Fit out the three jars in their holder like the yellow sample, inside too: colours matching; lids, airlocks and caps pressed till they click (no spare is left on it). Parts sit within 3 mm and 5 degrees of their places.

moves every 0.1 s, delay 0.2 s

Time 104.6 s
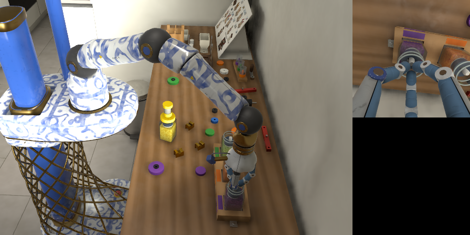C539 R547700417500600500540500592004t500490647i509505647m491505647e487607463

R499505501t500504498i494497497m505497497
R500507500t500506497i493496496m507496496
R500507500
R500504500
Rt500507497i492495496m509495496
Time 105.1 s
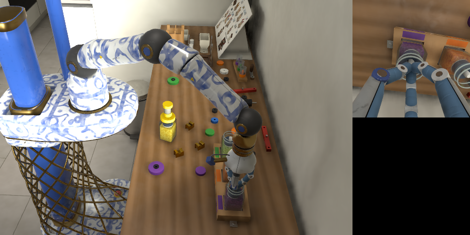C539 R546702418500600500540500592000t500493647i506504647m493504647e487608463

Rt500508497i491494495m509495495
hold
R500502500m509495495
hold
R501501500t500507496
hold
R501502500
R501501499
R502501499
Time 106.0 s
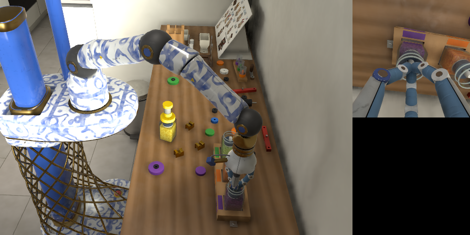C539 R547703417500600500540500592000t500494647i506504647m494504647e487608463

hold
hold
R500498500i490494494
R500496500t500509496i489493494m511494494
R500496500t500509495i488493493m512493493
